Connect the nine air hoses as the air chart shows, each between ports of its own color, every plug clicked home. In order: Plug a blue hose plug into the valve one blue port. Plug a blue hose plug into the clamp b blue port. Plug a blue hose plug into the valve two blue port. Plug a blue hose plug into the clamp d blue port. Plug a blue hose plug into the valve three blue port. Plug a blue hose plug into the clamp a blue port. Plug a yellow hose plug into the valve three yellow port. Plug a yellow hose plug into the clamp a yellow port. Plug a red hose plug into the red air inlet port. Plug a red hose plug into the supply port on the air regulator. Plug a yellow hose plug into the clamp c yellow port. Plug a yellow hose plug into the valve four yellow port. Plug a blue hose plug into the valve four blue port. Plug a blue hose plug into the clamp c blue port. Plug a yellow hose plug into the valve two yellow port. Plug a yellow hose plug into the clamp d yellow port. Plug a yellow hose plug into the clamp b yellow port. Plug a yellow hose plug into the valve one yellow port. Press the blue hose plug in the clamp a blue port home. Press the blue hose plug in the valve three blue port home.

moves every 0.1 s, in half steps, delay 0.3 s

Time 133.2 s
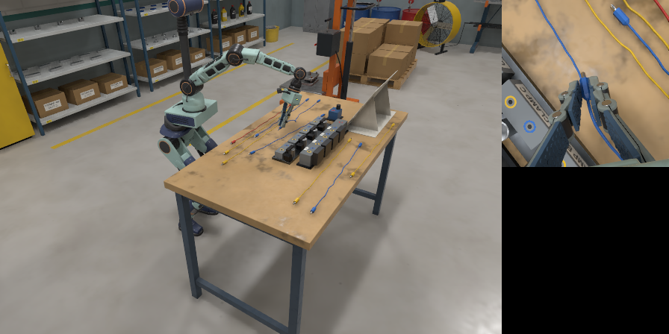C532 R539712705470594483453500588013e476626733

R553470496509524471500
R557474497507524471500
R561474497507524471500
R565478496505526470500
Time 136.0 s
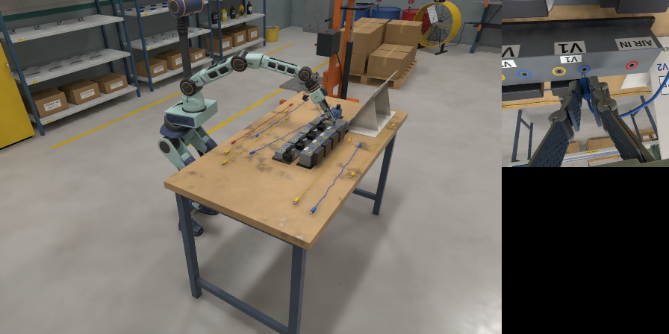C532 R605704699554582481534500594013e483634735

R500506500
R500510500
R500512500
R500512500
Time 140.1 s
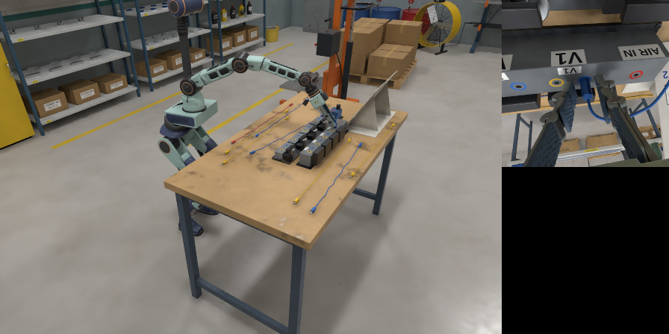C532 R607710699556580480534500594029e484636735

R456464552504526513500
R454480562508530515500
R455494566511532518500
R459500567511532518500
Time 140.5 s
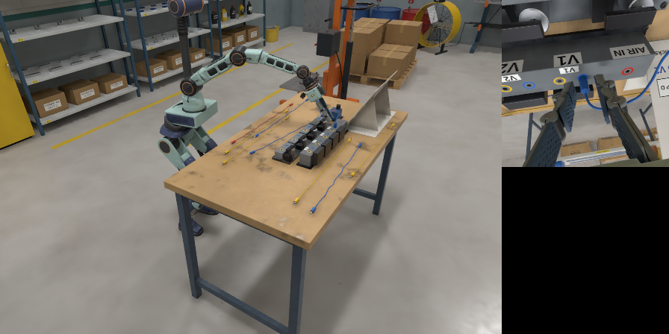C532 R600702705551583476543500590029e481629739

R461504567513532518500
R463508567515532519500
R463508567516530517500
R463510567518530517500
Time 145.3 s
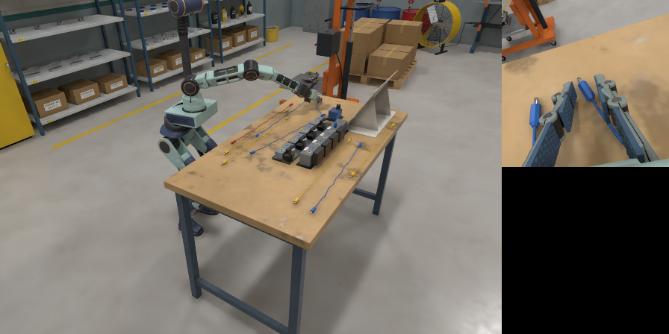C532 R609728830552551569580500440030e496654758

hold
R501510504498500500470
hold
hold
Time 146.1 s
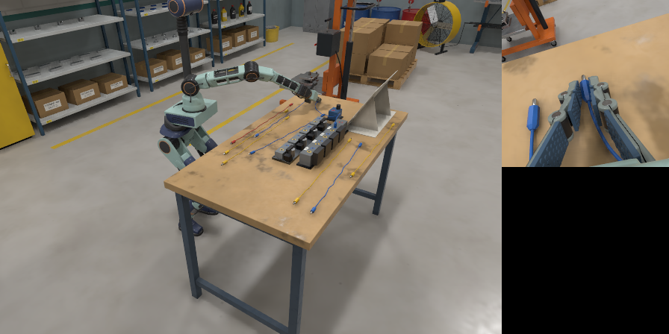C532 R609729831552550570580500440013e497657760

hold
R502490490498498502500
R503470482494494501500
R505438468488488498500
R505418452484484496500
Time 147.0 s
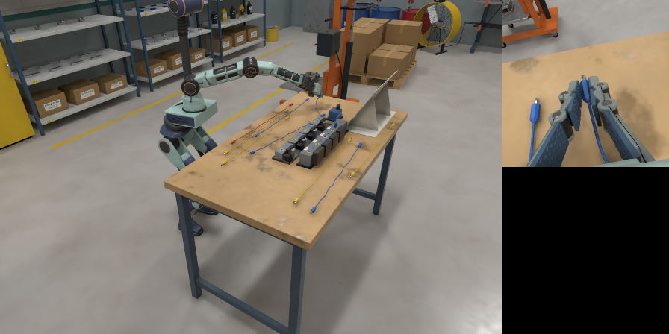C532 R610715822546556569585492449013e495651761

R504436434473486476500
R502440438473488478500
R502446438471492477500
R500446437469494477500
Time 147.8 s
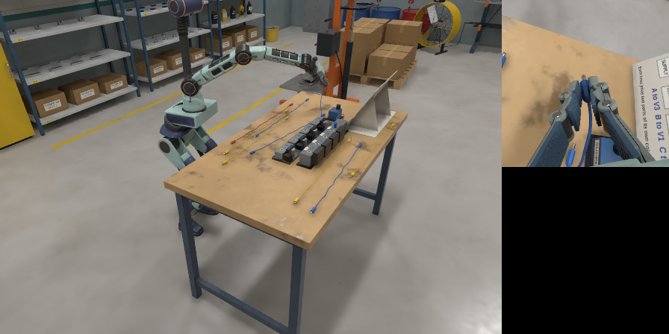C532 R611687794555565551582448478013e486631755

R482460422462498494500
R477468424464498500500
R474478421463498506500
R470484420462498510500
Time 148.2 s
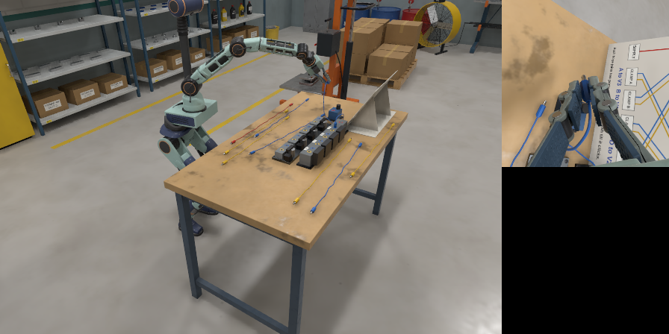C532 R609676777561572534577436496013e479621756

R467492424463496515500
R465500428463494517500
R464510432465492519500
R463516436467490519500
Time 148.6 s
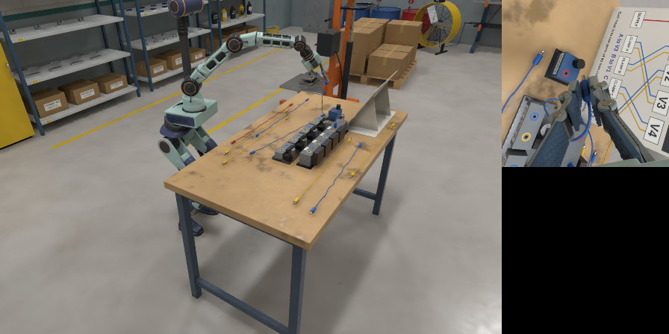C532 R603672760557581513580442515013e476616758

R463524438469488519500
R462528442471486520500
R464534444473484520500
R464540444473482520500
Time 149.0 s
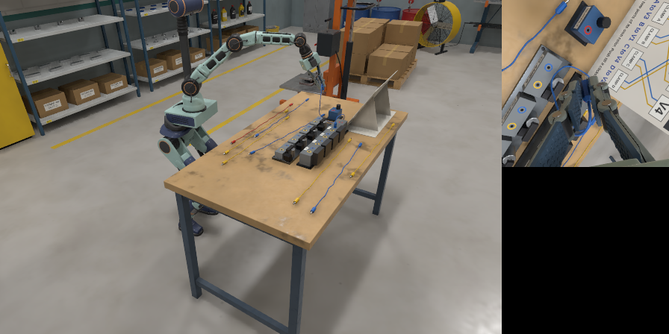C532 R595674745545589495585459534013e476616759

R462544444473478518500
R464546448476476514500
R465552450476474510500
R465560450479470507500
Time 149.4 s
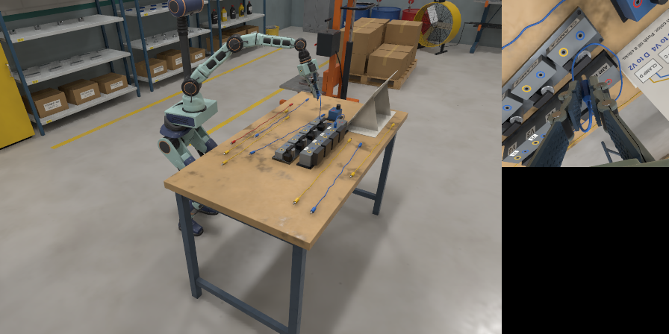C532 R587682732533592480583481552013e476617759

R469560455482468501500
R472562461484468498500
R480560475490476497500
R485554481495484495500
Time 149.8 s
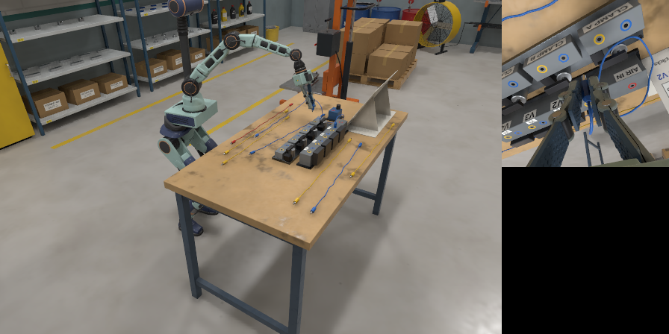C532 R579695721533590472570497571013e473613758

R491540491496490497500
R495526495
R498514498500500500500
hold
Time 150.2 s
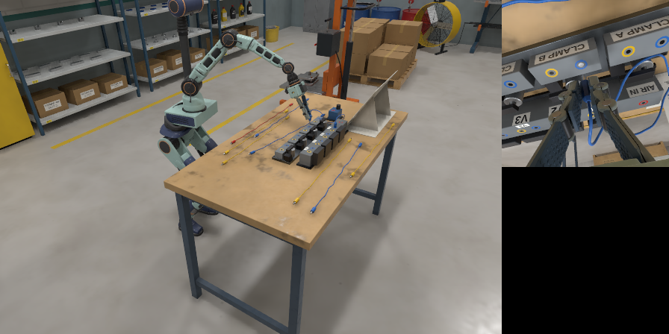C532 R575707715540587471558500582013e469610756

hold
hold
R500500500
R502504500
R502506500500498500500
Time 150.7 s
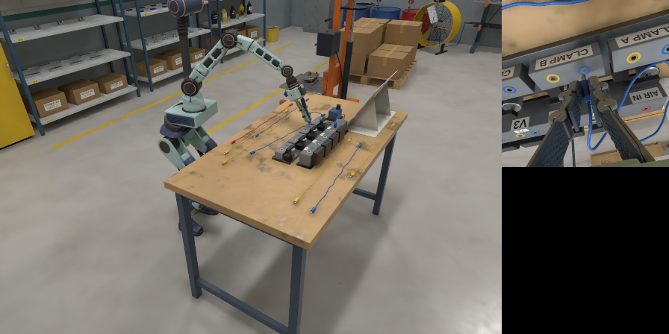C532 R574710715541587471557500582013e470610755

R502506500
R500508500
R500510500
R498512500
R498510500
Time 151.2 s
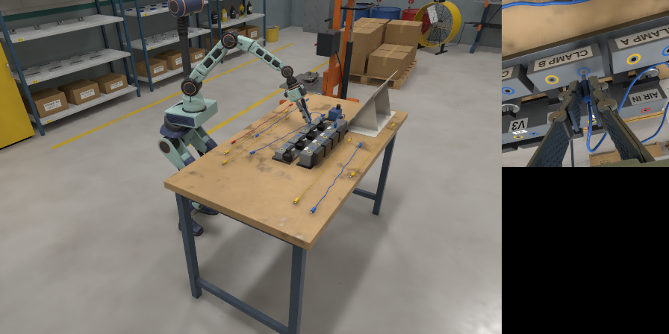C532 R575711715541587472556500583013e470611755

R500510500
R502514500
R502518500
R498518500
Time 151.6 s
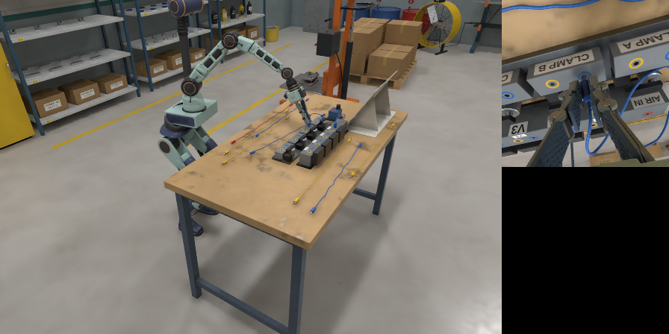C532 R575713715541587472556500583013e471611755

R498516500
R498518500
R498522500
R498524500
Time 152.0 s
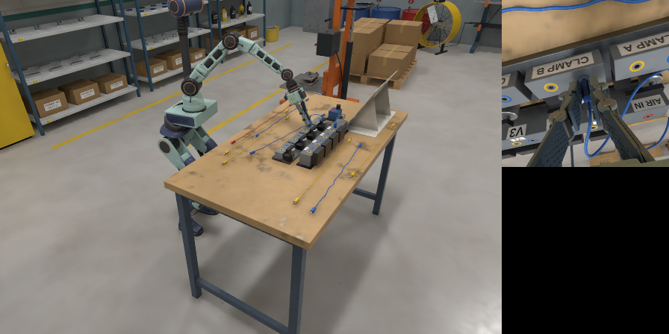C532 R575715715542586471556500583013e472612755

R498528500
R498528500
R498530500
R498534500
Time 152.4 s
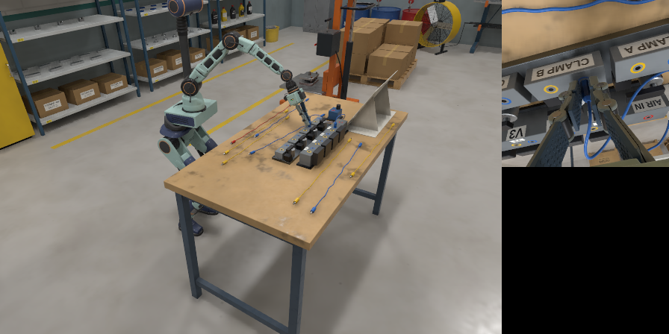C532 R575716715543586471556500583013e472613756

R498540500
R502504498500500502500
R502504498501500504500
hold
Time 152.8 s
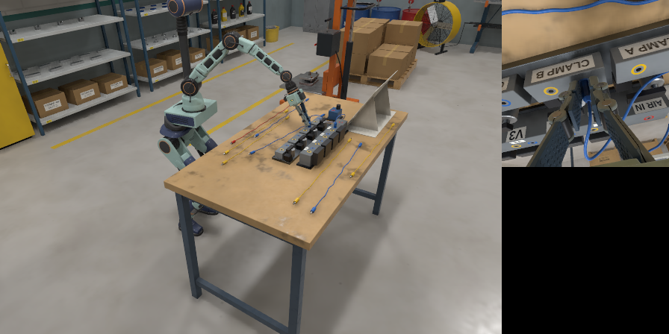C532 R575716715543585471556500583013e472613756

hold
hold
hold
R500502500
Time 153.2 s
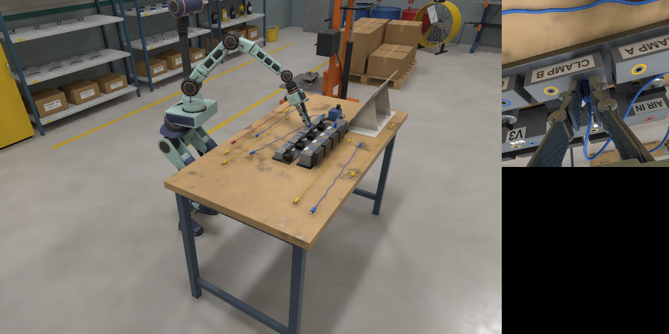C532 R575716715542586471556500583013e472613755

hold
hold
hold
R500500500
hold
hold
hold
R500500500500500500516
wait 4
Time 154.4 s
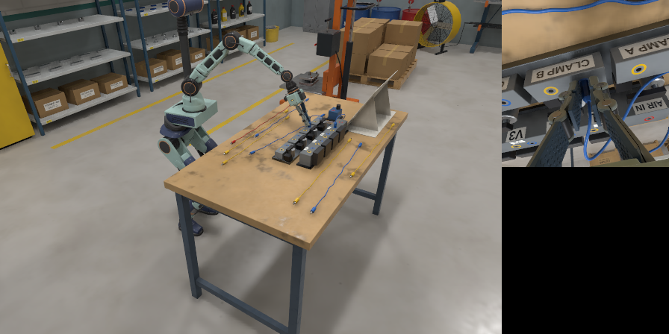C532 R575716715542586471556500583013e472612756

R496494501502500502500
R489482506503498505500
R485470508505494507500
R480464509506486513500
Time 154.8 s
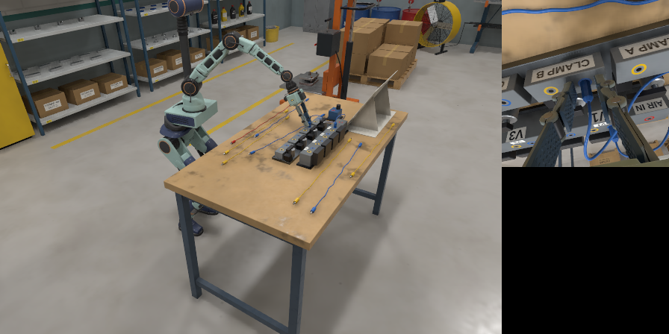C532 R575716715542586471556500583029e472612756

R480466513509480518500
R478474513511476520500
R474484510513474522500
R470490510510474524500
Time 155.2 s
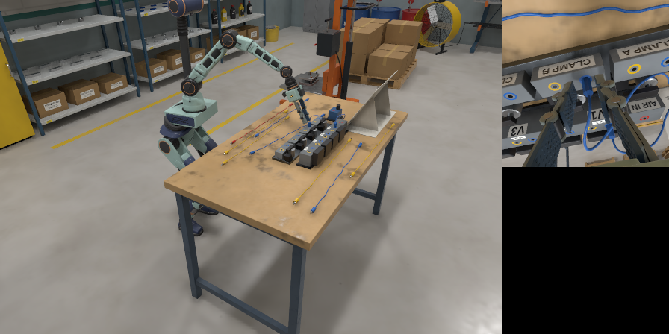C532 R572710716538589476552500586029e468609752

R468494509510474526500
R468498511508472526500
R468502509506474525500
R468502511506474525500
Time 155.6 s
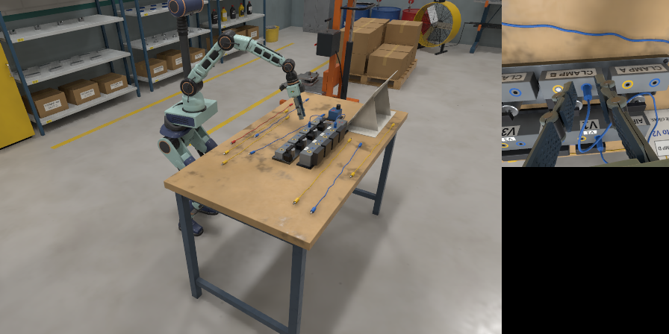C532 R566706719527596490534500594029e466610745

R466502509504474525500
R464504509502474527500
R466504509502474527500
R466506509500474526500
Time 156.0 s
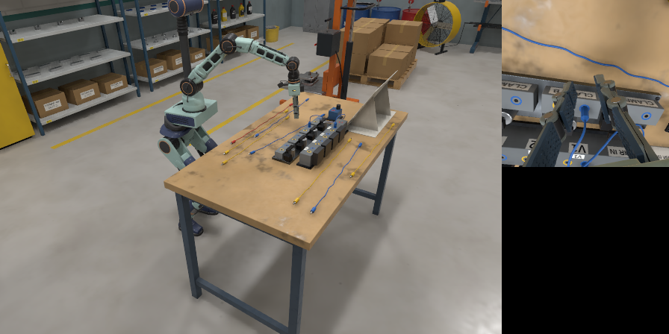C532 R559706721509600499514500599029e469614741

R465504507498474526500
R464504509496474526500
R464506509496476526500
R465506507494476525500
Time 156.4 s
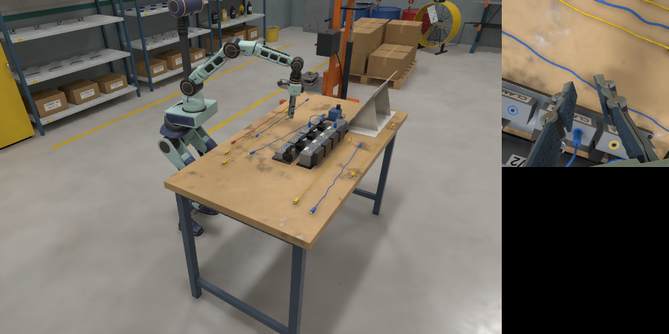C532 R551706723490599500494499600029e474619740

R465506505494474525500
R464506509492474525500
R465506507490474525500
R463506506490474525500
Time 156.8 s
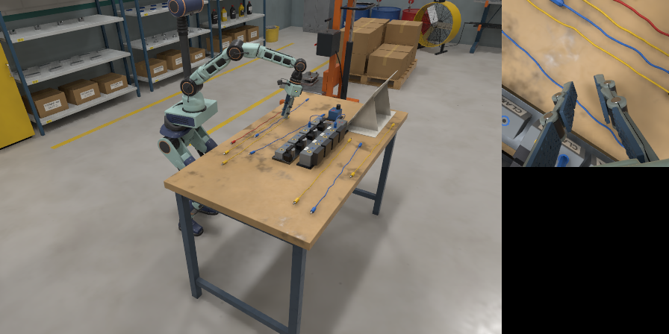C532 R543707725471596493475500597029e478622743

R465508507488474523500
R465508507488472523500
R465508507486474522500
R463510504484474522500
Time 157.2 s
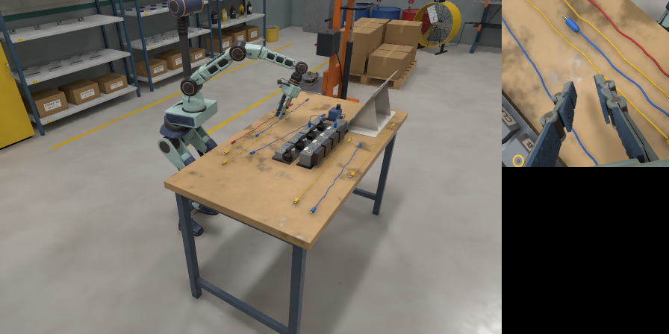C532 R535709726457588480456499590029e480624748

R465512505485474520500
R465514505485474518500
R467518503483472518500
R469520501481472515500
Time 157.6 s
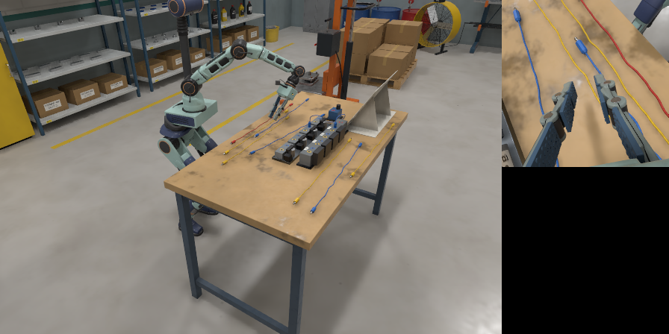C532 R527711728449577461439499579029e481623754

R472526500484476514500
R476532496488482510500
R481532495493490507500
R488524496
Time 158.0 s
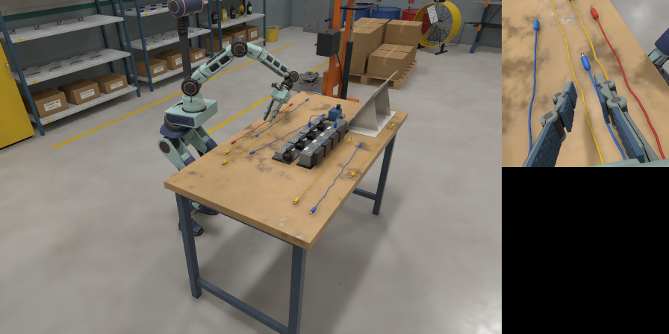C532 R519715728450564441423499564029e481622761

R494514497
R498506500500500500500
hold
R500500500
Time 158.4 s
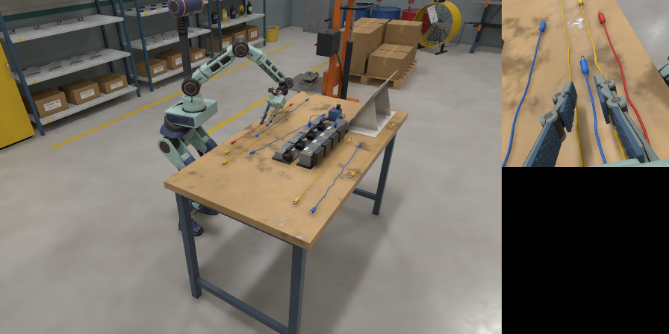C532 R515721727452557433418499557029e482624764

R500500500500500500493
R494502489
R482504473
R472504459
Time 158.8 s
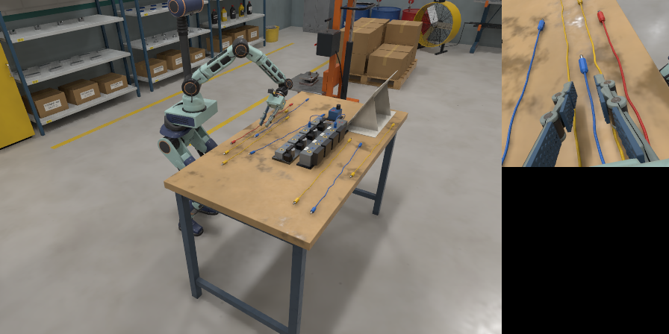C532 R515722727452557433418499557029e482624764

R467504454500500498500
R468510457
R477518468
R487522480
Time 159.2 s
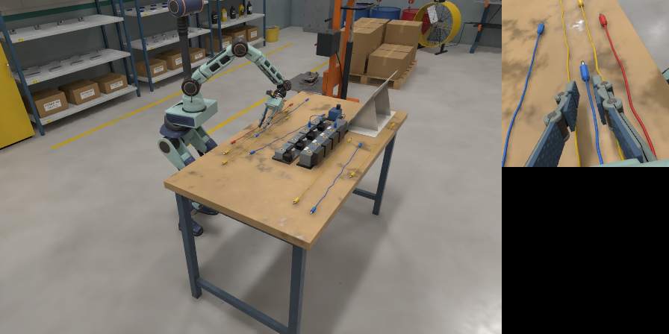C532 R511723722452557433418499557022e481622762

R492524489
R495518493
R497514495
R498508498
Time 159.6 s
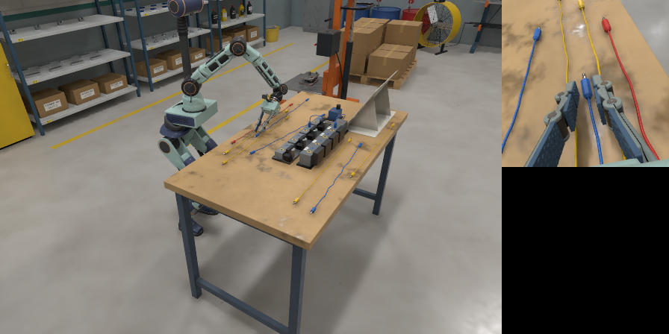C532 R506726714453557433418500557022e480621759

hold
hold
R500500500500500500478
hold
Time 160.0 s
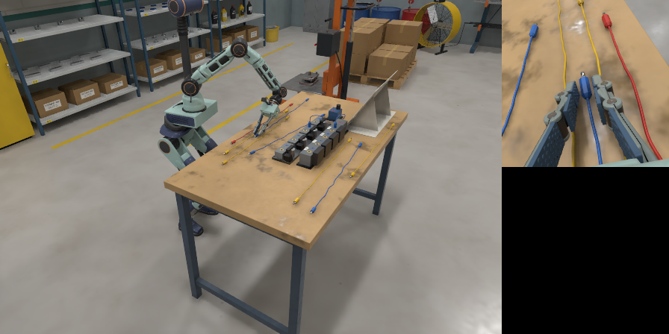C532 R505729713453557433418500557022e481623758

hold
hold
hold
hold
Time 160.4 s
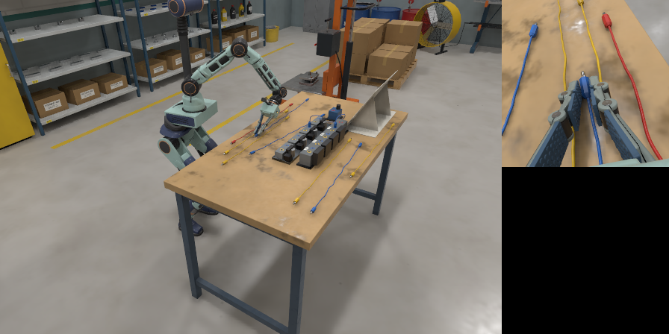C532 R505729713453557433418500557013e481623758

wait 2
R500490500503504496500
R502476498507508493500
R509464495512516490500
R517456495516524486500
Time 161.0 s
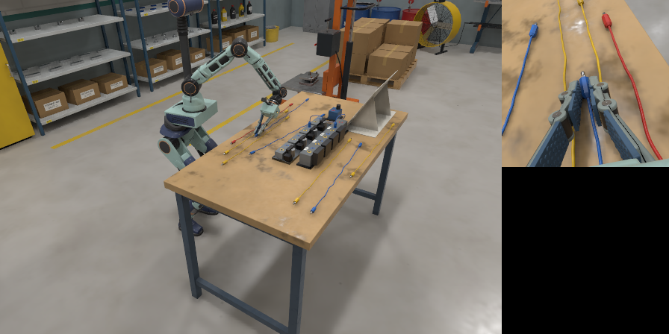C532 R505729713453557433418500557013e481623758

R524454491519526485500
R528456488517526482500
R532460487515526482500
R534462487515526482500
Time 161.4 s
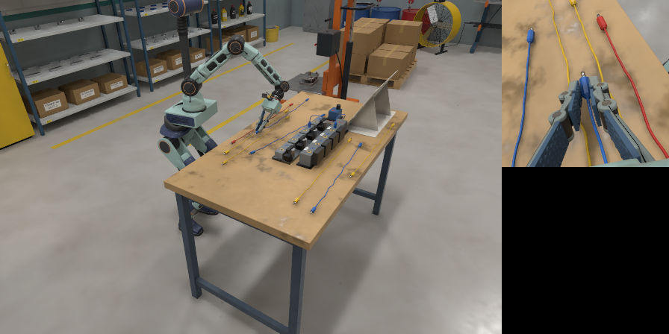C532 R507722713451566444425501567013e476617754

R536462487515528480500
R536462487516526478500
R539464486514526478500
R539464484512526477500
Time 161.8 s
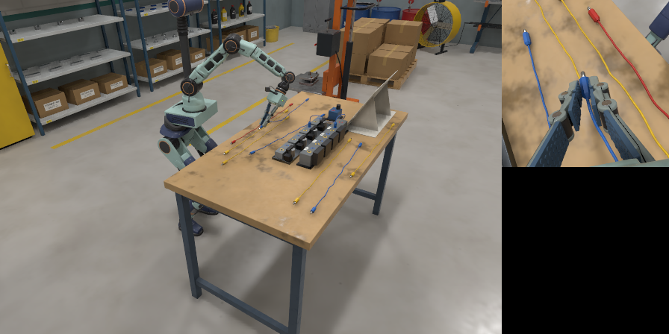C532 R514713710451579463440500580013e472615747

R541466484510526477500
R543464484510526475500
R543468484508526475500
R545468483506526475500
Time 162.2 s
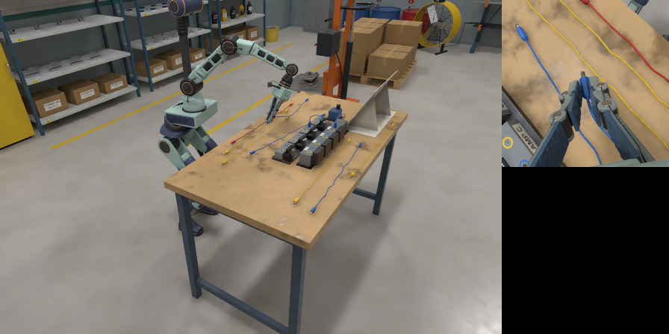C532 R523705707460590481458500591013e470614741

R547470483506524475500
R549472481504524474500
R552474480502526472500
R551476482502526472500
